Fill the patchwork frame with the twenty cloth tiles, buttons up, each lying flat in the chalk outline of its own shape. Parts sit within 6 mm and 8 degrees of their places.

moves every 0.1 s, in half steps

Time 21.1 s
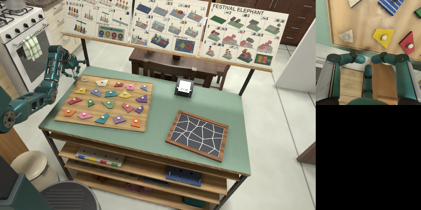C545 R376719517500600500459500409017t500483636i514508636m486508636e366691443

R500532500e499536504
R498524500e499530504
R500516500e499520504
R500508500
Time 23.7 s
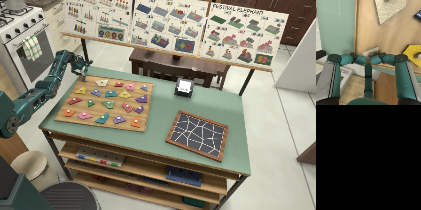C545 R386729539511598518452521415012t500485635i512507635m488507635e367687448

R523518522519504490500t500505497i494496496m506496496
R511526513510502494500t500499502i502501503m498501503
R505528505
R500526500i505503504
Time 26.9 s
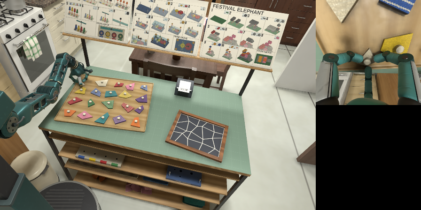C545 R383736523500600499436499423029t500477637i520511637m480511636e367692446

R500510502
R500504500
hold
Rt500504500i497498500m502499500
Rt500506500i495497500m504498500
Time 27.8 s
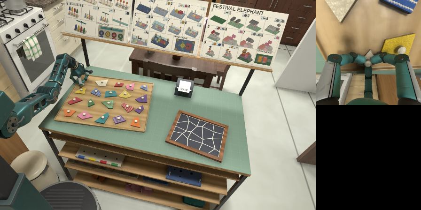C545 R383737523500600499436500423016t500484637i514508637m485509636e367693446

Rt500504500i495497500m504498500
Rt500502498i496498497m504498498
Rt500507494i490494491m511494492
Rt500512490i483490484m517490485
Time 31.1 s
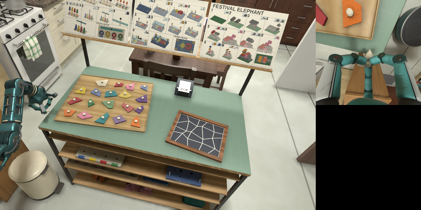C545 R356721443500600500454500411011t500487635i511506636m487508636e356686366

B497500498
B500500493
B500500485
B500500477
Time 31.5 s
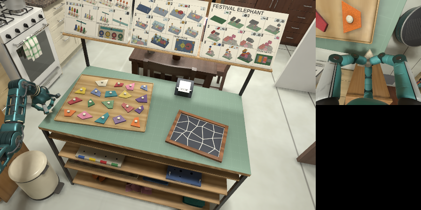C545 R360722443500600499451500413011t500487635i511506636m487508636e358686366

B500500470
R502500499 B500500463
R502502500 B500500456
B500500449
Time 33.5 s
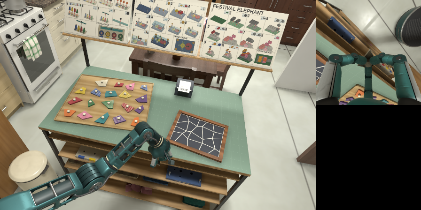C545 R518721366500600500400500497011t500487635i511506636m487508636e449686331

R498500500500500500500 B500500419
R500500500 B500500423
B500500429
R500500502 B500500434
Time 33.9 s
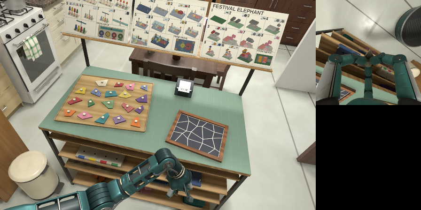C545 R536721332500600500402500518011t500487635i511506636m487508636e461686312

B500500438
B500500444
B500500450
R500500502 B500500457
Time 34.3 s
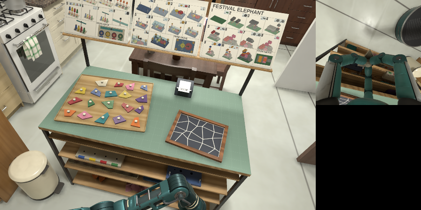C545 R544721306500600500406500534011t500487635i511506636m487508636e467686297

B500500463
B500500471
R500498502 B500500478
B500500485
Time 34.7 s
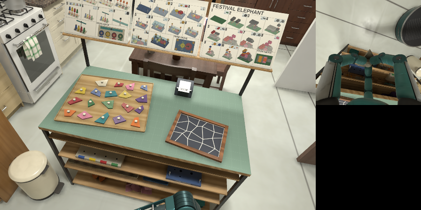C545 R546721294500600500409500540011t500487635i511506636m487508636e470686288

R499500504
R500500502 B501500501
B504500509
Rm518489483 B509500518
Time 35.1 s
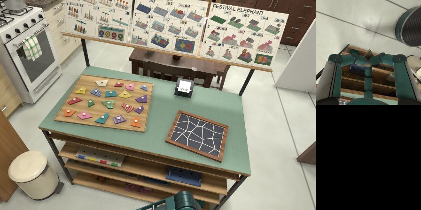C545 R547721294500600500409500540011t500487635i511506636m487508636e470686288

B514500527
R501502504 B519501536
R501502504 B523501544
B527501550
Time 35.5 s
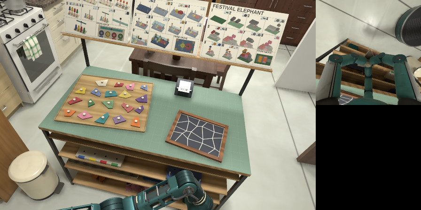C545 R551721316500600500405500530011t500487635i511506636m487508635e474686300

B531502556
R500500502500498500500 B534502564
B537502569
B539503573
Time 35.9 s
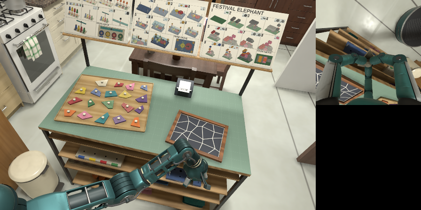C545 R552721348500600500401500514011t500487635i511506636m487508635e480687322

R500500502 B542503579
B544503582
B545504583
R500500502 B546504587
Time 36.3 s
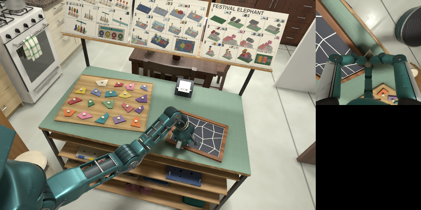C545 R543721401500600500401500487011t500487635i511506636m487508635e480686353

B547504587
B547504586
B547504586
B546504585
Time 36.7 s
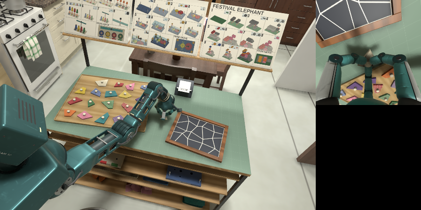C545 R521721447500600500407500463011t500487635i511506636m487508635e473686385

B544504582
B542504579
B540503574
B538503569
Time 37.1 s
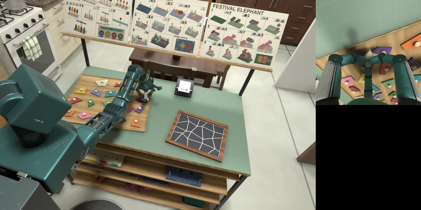C545 R493721483500600499418500443011t500487635i511506636m487508635e459686412

B535503564
R500498498t500510494m518488482 B532502558
R500498498m518488482 B528502550
Rm518488482 B524502543
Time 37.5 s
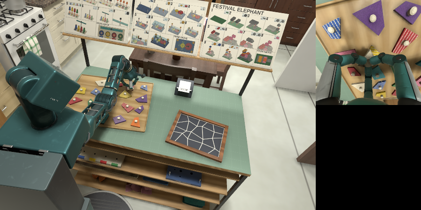C545 R467721504500600499428500430011t500487635i511506636m487508635e445686430

Rm518488482 B519501537
R502498499m518488482 B515501528
Rm518488482 B511501521
Rm518488482 B506501513
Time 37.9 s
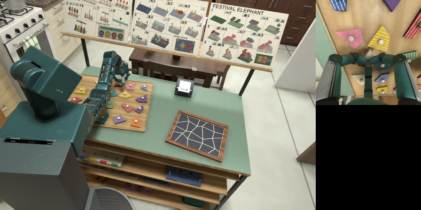C545 R456721513500600500433500425011t500487635i511506636m487508635e437686438

R502500499m518488482
Rm518488482
Rm518488482
Rm518488482
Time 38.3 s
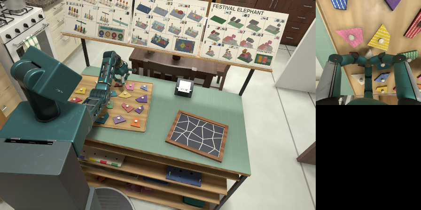C545 R455721513500600500434500425011t500487635i511506636m487508635e437686438

Rm518488482
R500500500m518488482
Rm518488482
Rm518488482
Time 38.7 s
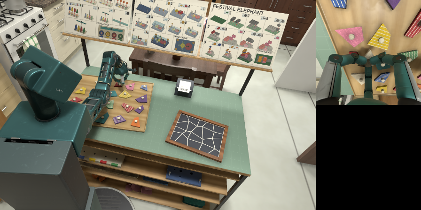C545 R455721513500600500434500425011t500487635i511506636m487508635e436686438

Rm518488482
Rm518488482
R500500498m518488482 B500500500
R516500485500506500500m518488482
R539502468500512500500m518488482
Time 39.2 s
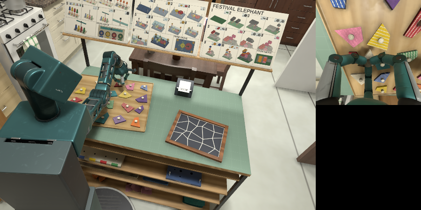C545 R456721512500600500433500426011t500487635i511506636m487508635e437688438

R564504450500520500500m518488482
R579506435500526500500m518488482
R593508424500532500500m518488482
R598508417500534500500m518488482
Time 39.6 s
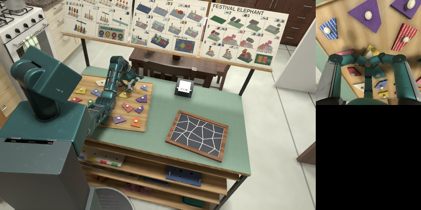C545 R471722499500600500421500439011t500487635i511506636m487508635e444697432

R604508412498534500500m518488482
R604508412498534500500m518488482
R604508412498534500500m518488482
R603506414498534500500m518488482
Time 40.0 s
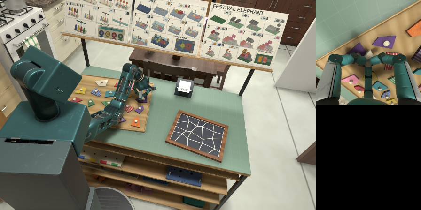C545 R492724481500600500408500460011t500486635i511506636m487508635e455704424

R603504414498534500500m518488482
R603504414498534500500m518488482
R603502414500534500500m518488482
R603498414500534500500m518488482
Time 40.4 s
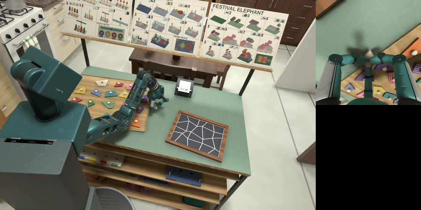C545 R511725466500600500402500480011t500487635i511506636m487508635e467706416

R604498412500536500500m518488482
R604498412498536500500m518488482
R604500412499534498500m518488482
R601500413499534498500t500510495m518488482
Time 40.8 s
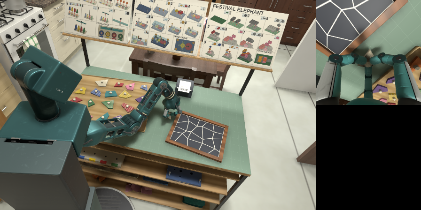C545 R535725445500600500400500508011t500487635i511506636m487508635e479704408

R596506418500532500500m518488482
R588510425500530500500m518488482
R573514437500524498500t500510494m518488482
R559514451500520498500m518488482
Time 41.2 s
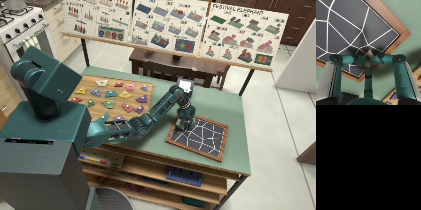C545 R553727430499600500404499529011t500487636i511506636m487508635e489699401

R541512467500514498500m518488482
R524508479499508498500m518488482
R511506490m518488482
Rm518488481
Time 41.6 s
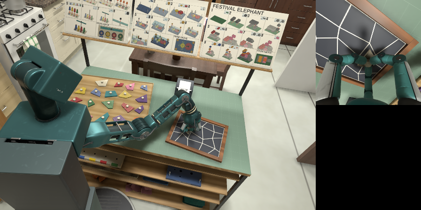C545 R560729424500600500407500536011t500487636i511506636m487508635e492697399

Rm518488481
Ri483490485m518488481
Rm518488482
Rm518488481
Rm518488481
Rm518488481
Rm518488481
Rm518488481
R500500500m518488481
R500510498502502500500m518488481
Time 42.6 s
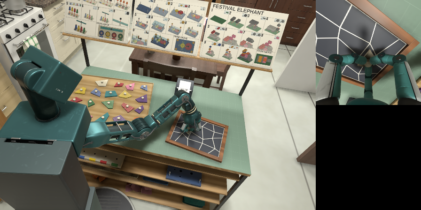C545 R560729424501600499407501536011t500487635i511506636m487508635e492697399

R500522498502504500500m518488481
R500522498m518488481
Rm518487481
R500502500m518487481
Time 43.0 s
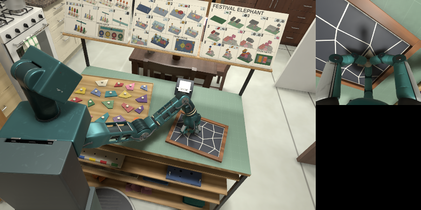C545 R560732424500600500407500537011t500487635i511506636m487508635e491699398

Rm518487481
Rm518487481
Rm518487481
Rm518487481
Rm518487481
Rm518487481
Rm518487481
Rm518487481
R500506500m518487481
R500512498500500502500m518487481
R499516498m518487481
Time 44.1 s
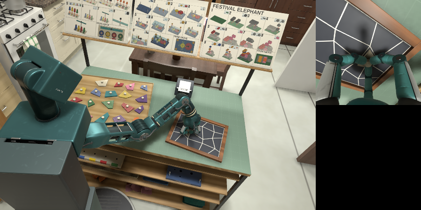C545 R560734424499600500407500537011t500487635i511506636m487508635e491699398

R500516500m518487481
R500516500m518487481
R500514500t500508496i485491488m516489485
Rt500504498i493496495m507495494
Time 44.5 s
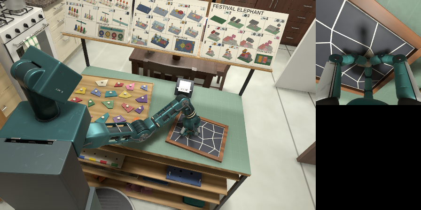C545 R560737424499600500407499537011t500486636i511506636m487508635e491700397

R500504500t500499500i499500500m501500500
Rt500499500i501500500m499500500
Rt500498500i502501500m499501500
Rt500498500m498501500
Rt500497499i503502499m497502499
